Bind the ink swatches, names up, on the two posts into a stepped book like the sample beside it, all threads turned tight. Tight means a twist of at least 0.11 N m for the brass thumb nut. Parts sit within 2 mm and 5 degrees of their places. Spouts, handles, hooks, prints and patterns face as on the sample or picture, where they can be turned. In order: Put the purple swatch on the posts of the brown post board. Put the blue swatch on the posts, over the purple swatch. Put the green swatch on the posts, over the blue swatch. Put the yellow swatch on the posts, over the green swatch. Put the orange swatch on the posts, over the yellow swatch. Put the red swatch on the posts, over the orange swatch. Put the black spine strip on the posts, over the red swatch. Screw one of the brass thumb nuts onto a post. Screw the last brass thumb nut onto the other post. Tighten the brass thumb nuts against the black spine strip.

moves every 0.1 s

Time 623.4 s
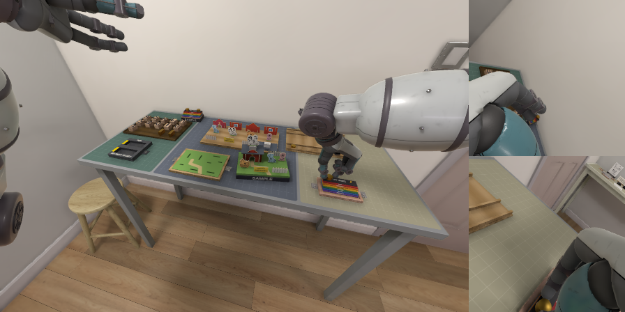C538 R584600351500600500600500502008t521537653i524577655m509555584e639516279 L447501357572520566569467435119t521514652i530370654m506370654e371581296

Rt500499500i500501500
Rt500496500i499504500
Rt500495500i499506500m500500503
hold
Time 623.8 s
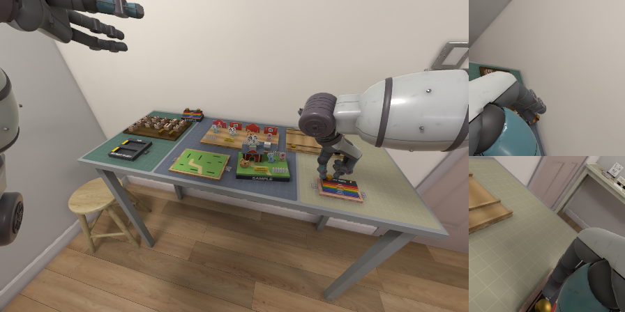C538 R584600351500600500600500502015t521533653i523582655m509555586e639516279 L447501357572520566569467435119t521514652i530370654m506370654e371581296

hold
Rm500500503
hold
R500499500500498500500m499500503
R500494500500491500500m499500503e503492494
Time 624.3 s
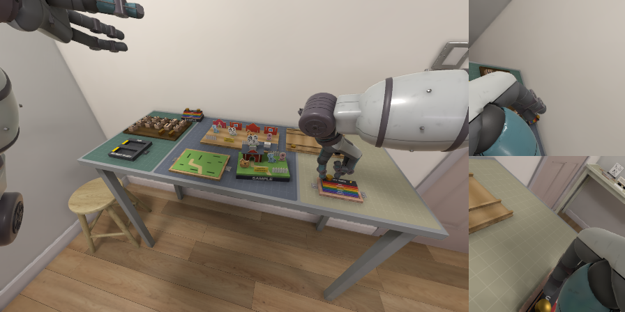C538 R584600351500600500600500503016t521532653i523584655m509555590e639516279 L447501357572520566569467435119t521514652i530370654m506370654e371581296

R500491500500480500500e510491486
R500494500500465500500m500500502e521495474
R500499500500453501500e530498462
R501501499500448501500
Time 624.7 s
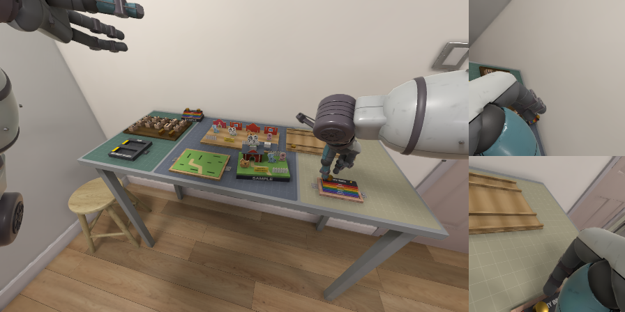C538 R584598352500600499587500550017t521532653i523584655m508555592e647513269 L447501357572520566569467435119t521514652i530370654m506370654e371581295

R501499500500447501500e535509450
R500501499500449501500e531510451
R500500500501452502500
R500500500501457502500e520511462
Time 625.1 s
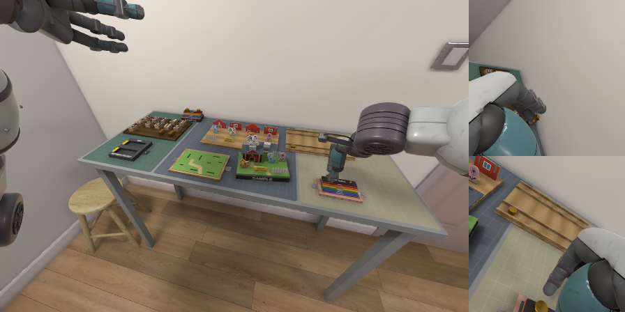C538 R584598352502600499529500596017t521532653i523584655m508555593e659518250 L447501357572520566569467435119t521514652i530370654m506370654e371581295

R501500500500461502500e513503471
R500501500500463502500e509500478
R500500500500467502500
R501500500500470502500
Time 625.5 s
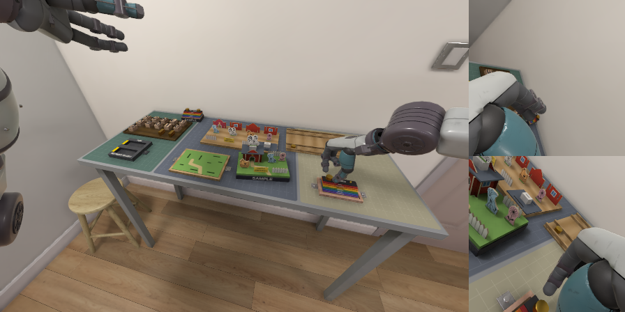C538 R584598351502600500474501597017t521532653i523584655m508555593e664518241 L447501357572520566569467435119t521514652i530370654m506370654e371581296

R500500501500470502500
R500500501500470502500e503514499
R500500501500470502500e503523502
R500500501499470501500e501527508
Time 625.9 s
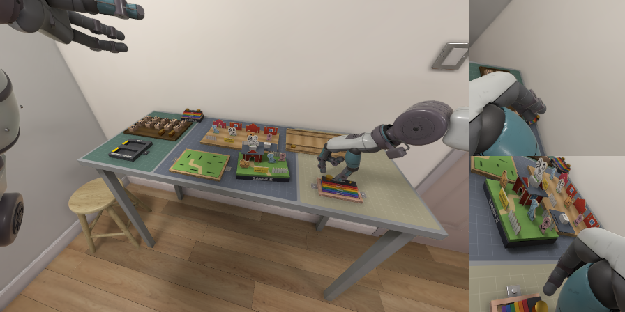C538 R584598352501600501435500576017t521532653i523584655m508555593e665524240 L447501357572520566569467435119t521514652i530370654m506370654e371581295

R500500500499469501500
R499500500499466501500
R500501500499463501500
R500501500499459501500e486508532
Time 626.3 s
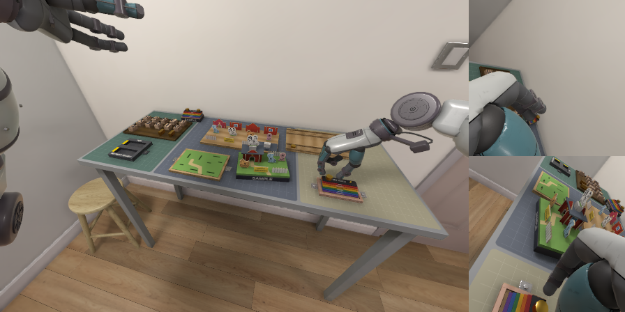C538 R585598351501600501406500535017t521532653i523584655m508555593e662532248 L447501357572520566569467436119t521514652i530370654m506370654e371581296

R499500500499453501500
R499500501499449500500e475505546
R499500501499448500500
R499500500498447499500e468499547
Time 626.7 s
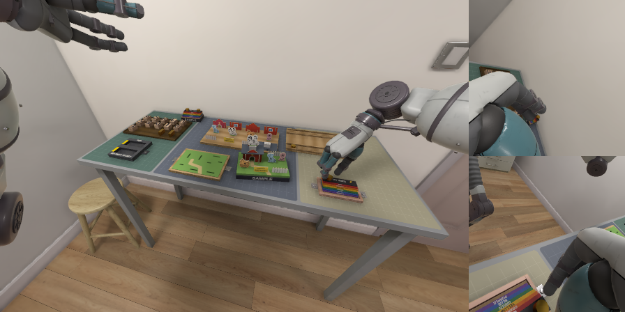C538 R585598351499600502407500463017t521532653i523584655m508555593e653534265 L447501357572521567569467436119t521514652i530370654m506370654e370580296

R499500500498447499500e466489544
R499499501499447499500
R499499500499447498500e470492533
R500502500499452498500e473484527
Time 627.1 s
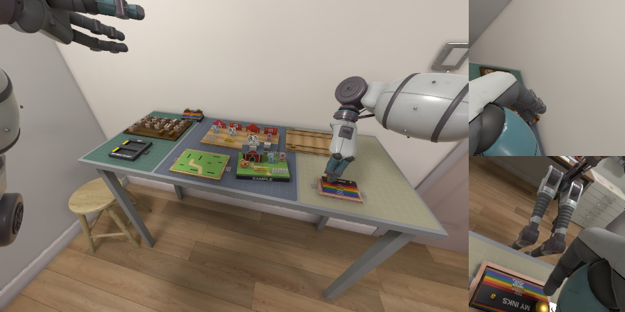C538 R585599351498600501462501407017t521532653i523584655m508555593e641531281 L447501357572521566569467436119t521514652i530370654m506370654e371581296

R500504501499465498500e480483518
R499506500499480498500e488490510
R500506499499491498500
hold
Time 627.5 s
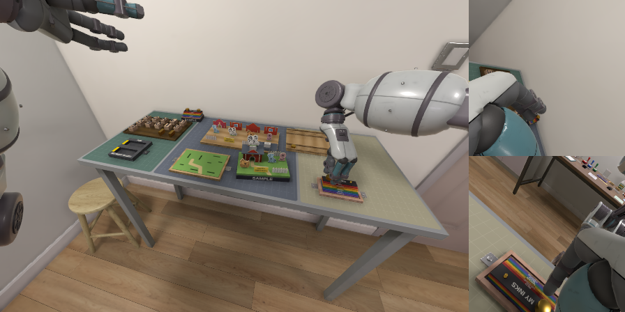C538 R585601351500600500497500400017t521532653i523584655m508555593e635527286 L447501357572520566569467435119t521514652i530370654m506370654e371581296

hold
hold
Rt500503500i500496500
Rt500506500i501494500
Rt500509500i501494500
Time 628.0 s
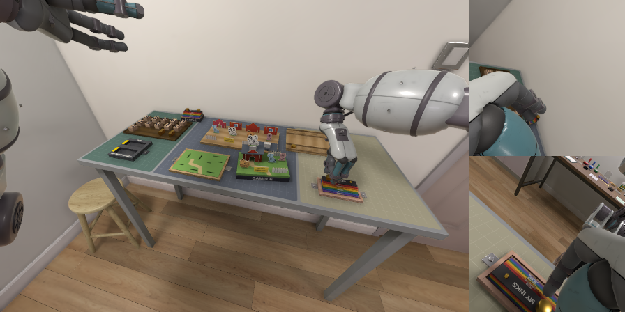C538 R585601351500600500497500400012t521535653i523581655m508555593e635527286 L447501357572520566569467435119t521514652i530370654m506370654e371581296

Rt500504500i501494500
Rt500504500i500494500
Rt500501499i500497499
Rt501504498i501496498m500500497
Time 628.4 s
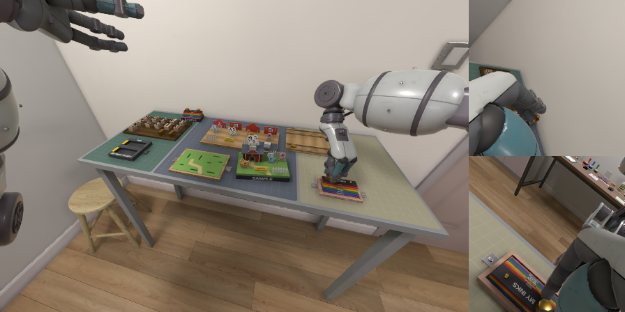C538 R585601351500600500497500400006t521539653i523576656m508555593e635527286 L447501357572520566569467435119t521514652i530370654m506370654e371581296

Rt501504499m500499496
R500500500500505500500t501506499i501495499
R500500500500518500500t500506499m500500496
R500501499500532500500m500500496e514503486
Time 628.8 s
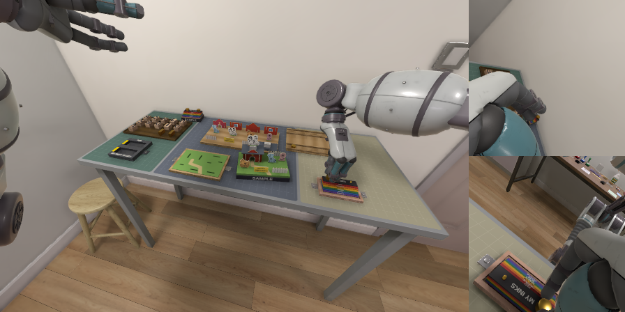C538 R585601351501600500485500401005t521540653i524576655m508554588e636528285 L447501357572520566569467435119t521514652i530370654m506370654e371581295

R500501499501545501500
R500500500501552501500e528503470
R501501500500555501500
R500501500500555501500e533502458
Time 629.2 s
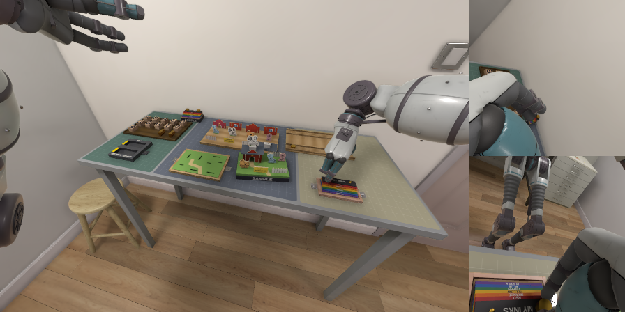C538 R584601352501600500422501437005t521540653i524576655m508554585e646529274 L447502357572520566569467435119t521514652i530370654m506370654e370581295

R500501499501555501500
R500500500501554501500e531497451
R500500500501551501500
R500500500502547501500e520492459
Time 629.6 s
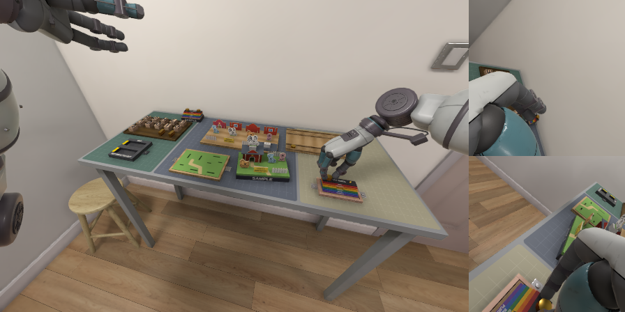C538 R584601352501600499401502512005t521540653i524576655m508554585e658528255 L447501357572520566569467435119t521514652i530370654m506370654e370581295

R500501499502540501500
R500500500502534501500
R500501500501532500500e506487481
R500501500501530500500
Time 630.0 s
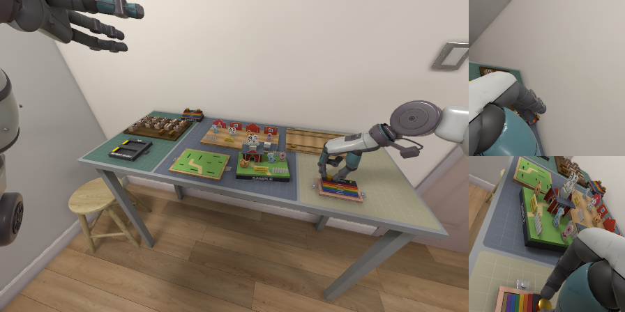C538 R584601351500600499422501562005t521540653i524576655m508554585e663523244 L447501357572520566569467435119t521514652i530370654m506370654e370581296

R500501500501529500500
R500501500501528500500t502505499i500495499m500501499e503497491
R500501500501528500500e503509495
R500501500500530500500e504517497
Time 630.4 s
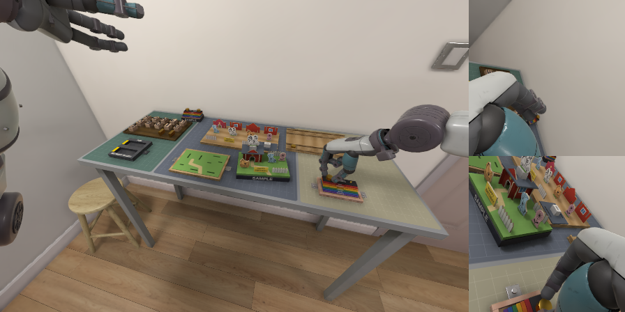C538 R584601351500600500455500589005t521540653i524576655m508555585e665522240 L447501357572520566569467435119t521514652i530370654m506370654e371581296

R500501500500532499500e502521503
R500500501501534499500
R500500501501536499500
R499500500500539499500
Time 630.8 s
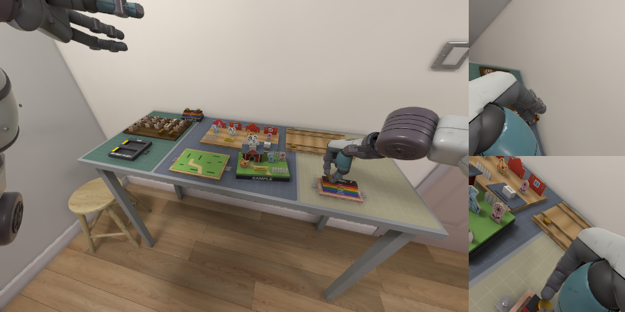C538 R584600351499600500504500600006t522539653i524576655m509555584e664527243 L447501357572520566569467435119t521514652i530370654m506370654e370581296

R499500500500543499500e484496535
R500500501500548498500
R499500500499552498500e470491552
R499501499499554498500
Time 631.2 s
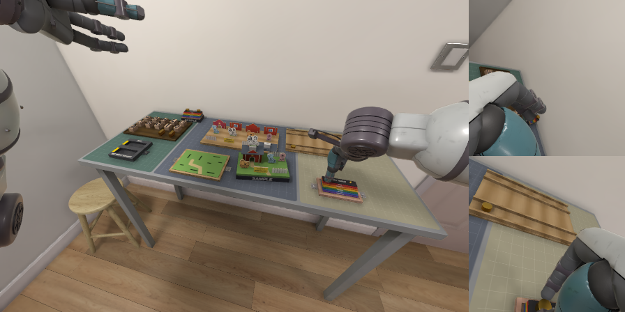C538 R584600352498600501568501574006t522539653i524576655m509555584e656525260 L447501357572521566569467436119t521514652i530370654m506370654e370581296

R500500500499555498500e465497551
R499500500498549498500e466488543
R499500499498539498500e467474534
R499499499498525498500e477477521
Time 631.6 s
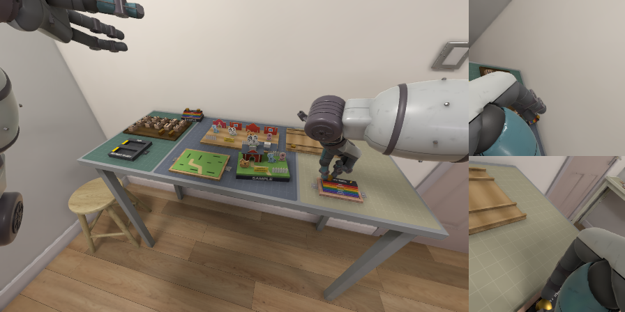C538 R584600351499600502599501511006t522539653i524576655m509555584e642520277 L447501357572521566569467436119t521514652i530370654m506370654e370580296

hold
hold
hold
Rt500505499
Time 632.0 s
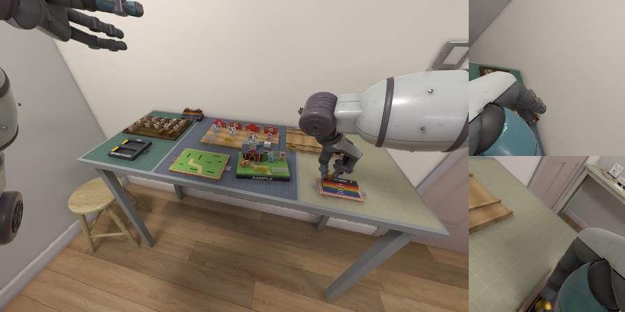C538 R584600351500600500600500502006t522539653i524576655m509555584e640517279 L447501357572520566569467435119t521514652i530370654m506370654e370580296

Rt500504499i501496499
Rt500501500i500499500
R500500500t500499500i500501500
hold
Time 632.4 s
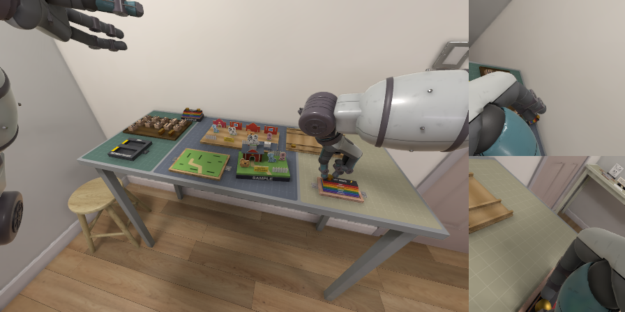C538 R584600351500600500600500502007t522539653i524577656m509555584e640517279 L447501357572520566569467435119t521514652i530370654m506370654e371580296

Ri500501500
Rt501499500
Rt500497500i499503500
Rt500494500i499507499m500500502
Ri499506499m500500503
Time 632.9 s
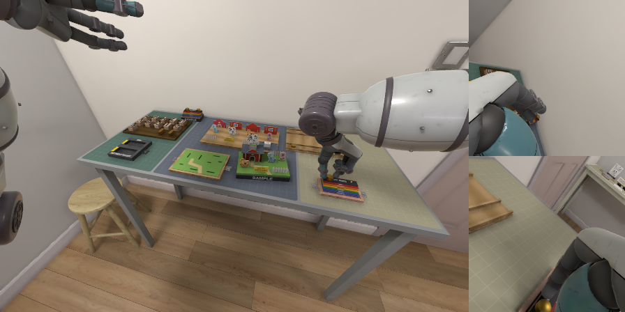C538 R584600351500600500600500502012t522535653i523580655m509555585e640517279 L447501357572520566569467435119t521514652i530370654m506370654e371580296

Rt500498500
Ri500501500m500500503
Rm500500503
R500499500500499500500
R500495500500493500500m500500503
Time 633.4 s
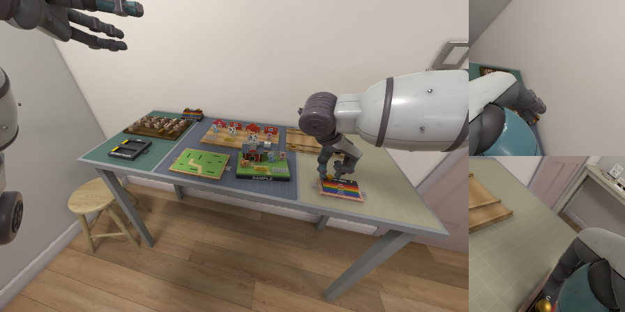C538 R584600351500600500600500503016t522533653i523584655m509555590e640517279 L447501357572520566569467435119t521514652i530370654m506370654e371580296

R500492500500483500500i500499500
R500494500500468501500m500500502e519493476
R500498499500455501500m500500502e528495464
R501500499500449501500
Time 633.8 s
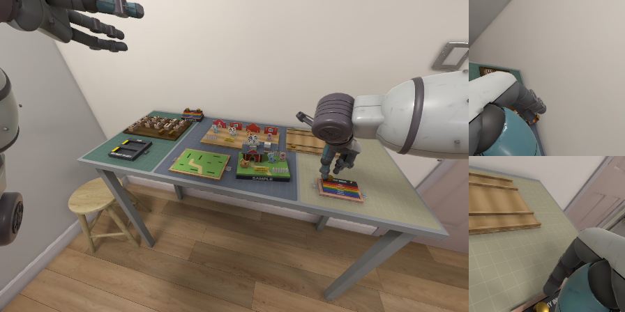C538 R584598352500600499589500546016t522533653i523583655m509555592e647515270 L447501357572520566569467435119t521514652i530370654m506370654e371581295

R501501499500447501500e534508451
R501501500501449501500
R500500500501451502500e527509452
R500501500500456502500
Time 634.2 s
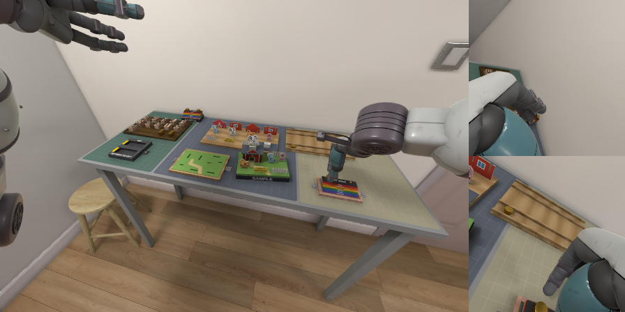C538 R584598352501600499532500595016t522533653i523583655m509555593e659518251 L447501357572520566569467435119t521514652i530370654m506370654e370581295

R500500500500460502500e514505470
R500501500500463502500e510502477
R501500500500466502500
R501501499500469502500e505502488
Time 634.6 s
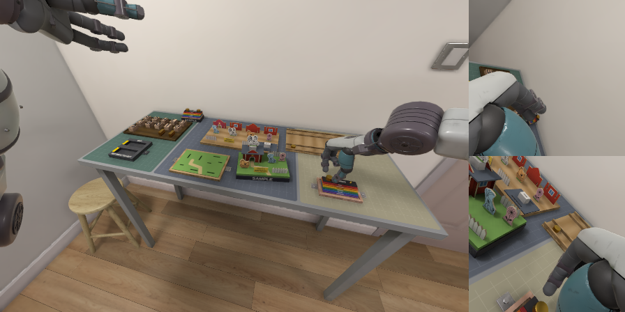C538 R584598351502600500476501597016t522533653i523583655m509555593e664520241 L447502357572520566569467435119t521514652i530370654m506370654e370581295

R501500500500471502500
R500500501500471502500
R500501501500471502500e501519504
R500500501499471502500e502528506
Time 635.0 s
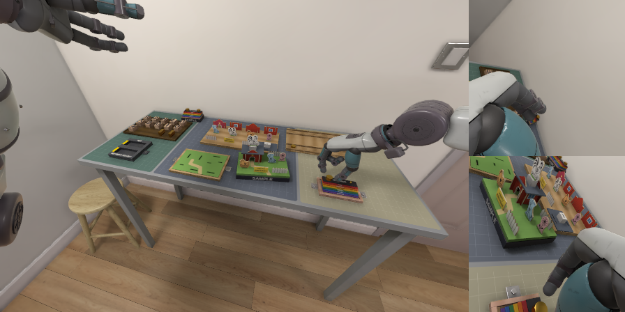C538 R584598351501600501437500578016t522533653i523583655m509555593e665523240 L447501357572520566569467435119t521514652i530370654m506370654e371581296

R500501500499471501500e500527511
R500501500499468501500
R500501500499464501500
R499499501499460501500
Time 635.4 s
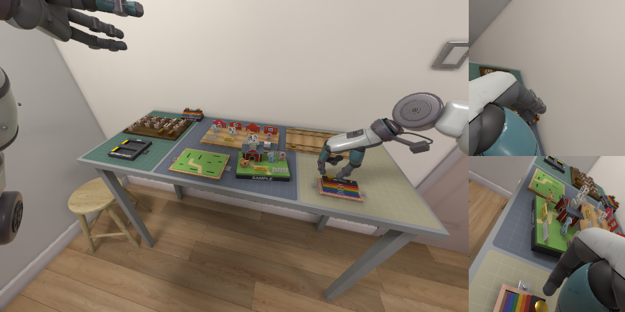C538 R585598351500600501408500539016t522533653i523583655m509555593e663532246 L447501357572520566569467436119t521514652i530370654m506370654e370580296

R499501500499455500500e482506538
R500501500499450500500
R500500500499448500500e472502548
R499501500498447499500
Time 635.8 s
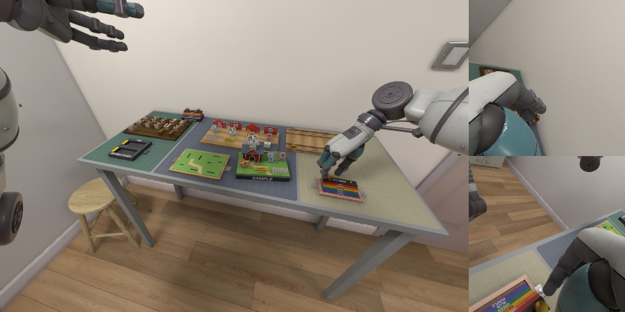C538 R585598351499600502405500468016t522533653i523583655m509555593e654535263 L447501357572521566569467436119t521514652i530370654m506370654e370580296

R499500501498447499500e466492546
R499500500498447499500
R499498500499448498500e468491537
R500502500499450497500e472487529
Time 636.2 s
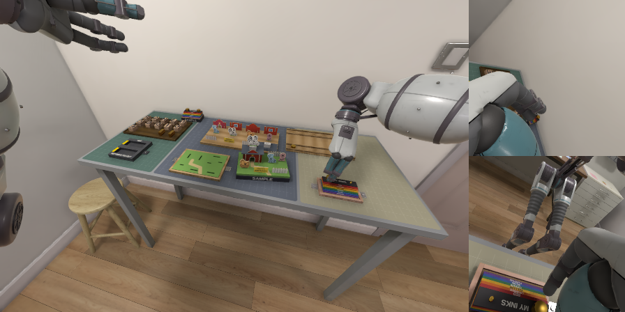C538 R584599351498600501457500410016t522533653i523583655m509555593e641533280 L447501357572521566569467436119t521514652i530370654m506370654e370581295

R500504500499461498500e477481522
R500507500499476498500e484482514
R500505500500489498500e492489506
R500502500500496499500e497496502
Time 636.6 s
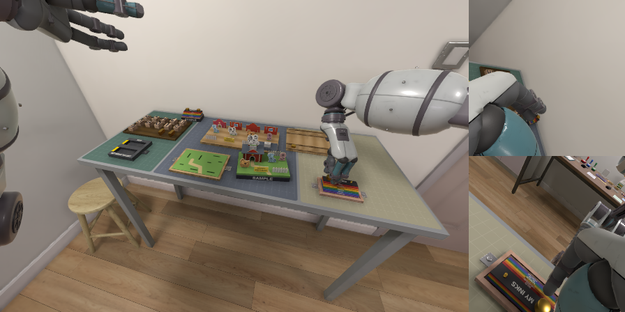C538 R584601351499600500496500400016t522533653i523583655m509555593e635527286 L447501357572521566569467436119t521514652i530370654m506370654e371580296

hold
hold
Rt500502500i500499500
Rt500505500i501495500
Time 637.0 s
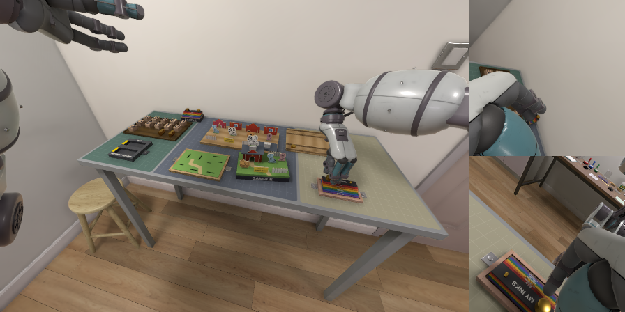C538 R584601351500600500497500400014t522534653i523583655m509555593e635526286 L447501357572520566569467435119t521514652i530370654m506370654e370581295

Rt500505500i501492500
Rt500505500i500495500
Rt500504500i500495500
Rt499500500i500499500
Rt500503499i501496499m500500498
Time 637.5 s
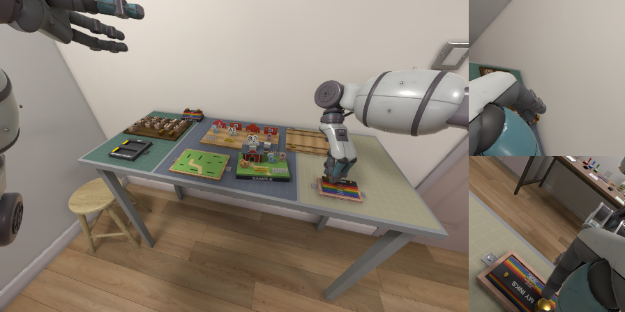C538 R584601351500600500497500400007t521539654i523577655m509555593e635526286 L447501357572520566569467435119t521514652i530370654m506370654e370581295

Rm500499496
R501500500500502500500t501505499i501495499
R501500500500514500500m500500496
R500501500500528500500m500500496e511504490
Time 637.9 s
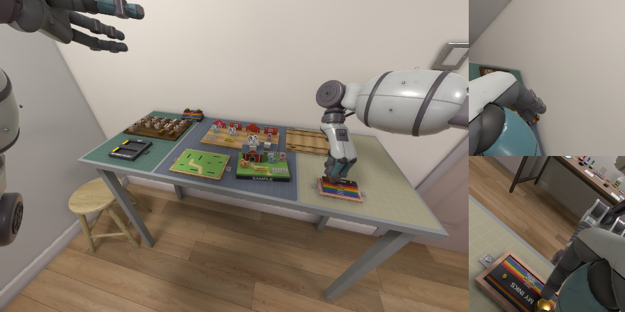C538 R585601351500600500488500401005t521539653i524576655m509554589e636527285 L447501357572520566569467435119t521514652i530370654m506370654e371581295

R500501500500541500500m500500496
R501501499500551500500m500500497e526504473
R501501499500555500500
R501500499501556501500e534501458
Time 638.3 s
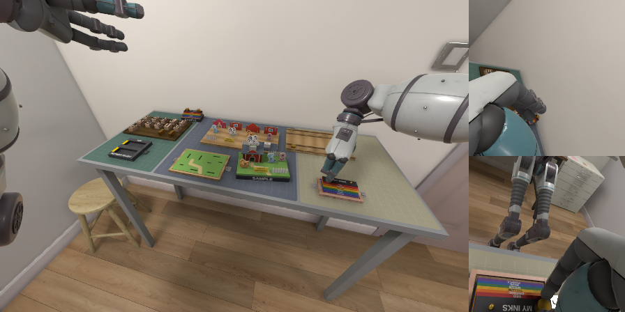C538 R584601351502600500427501432006t521539653i524576655m509554585e645529275 L447501357572520566569467435119t521514652i530370654m506370654e370581295

R501501500501556501500
R500501500501555501500e532497452
R500501500501552501500
R500500499501548501500e522493457
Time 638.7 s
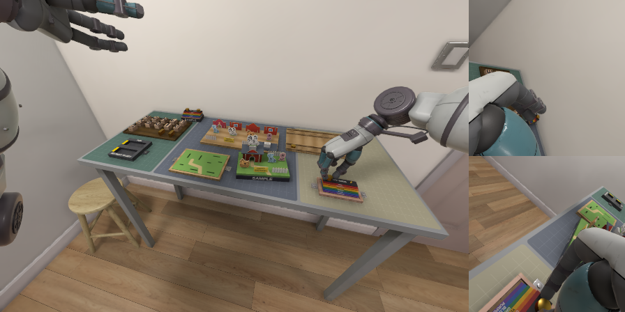C538 R584601352502600499400502507005t521539653i524576655m509554585e658527256 L447501357572520566569467435119t521514652i530370654m506370654e370581296

R500501499502542501500
R500501500502536501500e512491471
R500501500501532501500
R500501500501531500500e504484484
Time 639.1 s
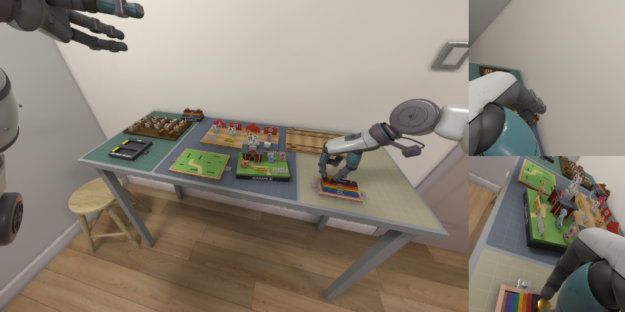C538 R585600352500600499419501559006t521539653i524576655m509554585e663522244 L447501357572520566569467435119t521514652i530370654m506370654e370581296

R500501500501530500500
R499501499501528500500e503499491
R499501499501527500500e505513492
R500501500501528499500e505518495
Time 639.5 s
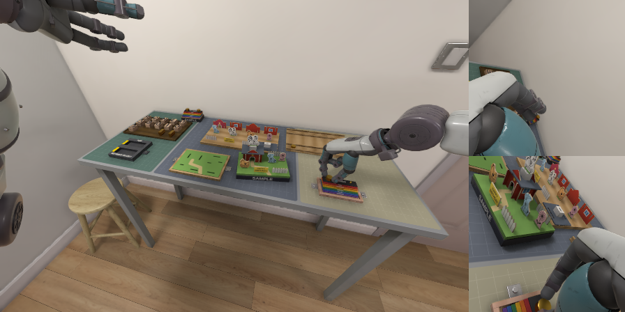C538 R584601351500600499451500587006t521539653i524576655m509554585e664521240 L447501357572520566569467435119t521514652i530370654m506370654e371581296

R500501500501531499500e503520500
R499500500501533499500
R500500501501535499500
R499500501501538499500
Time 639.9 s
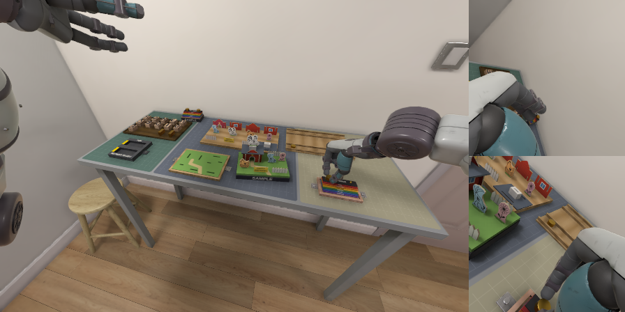C538 R584600351499600500498500600006t521539653i524576655m509554585e664526242 L447501357572520566569467435119t521514652i530370654m506370654e370581296

R499500500500541499500e486495531
R499500500500545499500
R499500500500550498500e473491548 Le500500499
R499501500500554498500e468492553
